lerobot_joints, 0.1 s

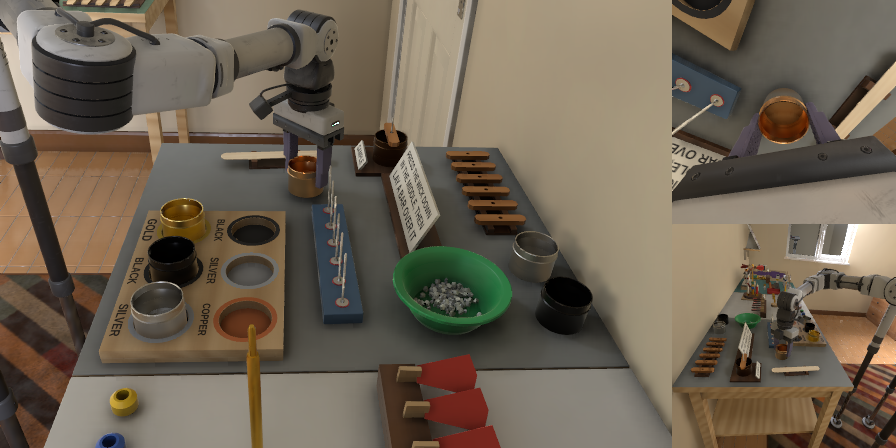R joints 62 85 -99 118 -99 85 11, 660 -20 38, -1 0 -100, -72 70 1, 59. Torso joints 661. Base. Camera 647 -869 529, 6 82 -57, 100 -5 5
{"j1.pos": 62.3, "j2.pos": 84.5, "j3.pos": -99.2, "j4.pos": 118.3, "j5.pos": -98.7, "j6.pos": 84.7, "j7.pos": 11.1, "grip.pos": 53, "t1.pos": 661.0, "forward.pos": 0.0, "left.pos": 0.0, "turn_left.pos": 0.0}

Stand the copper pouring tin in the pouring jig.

{"j1.pos": 66.2, "j2.pos": 87.7, "j3.pos": -95.3, "j4.pos": 120.0, "j5.pos": -94.2, "j6.pos": 86.8, "j7.pos": 8.2, "grip.pos": 50, "t1.pos": 661.1, "forward.pos": 0.0, "left.pos": -0.1, "turn_left.pos": 0.0}
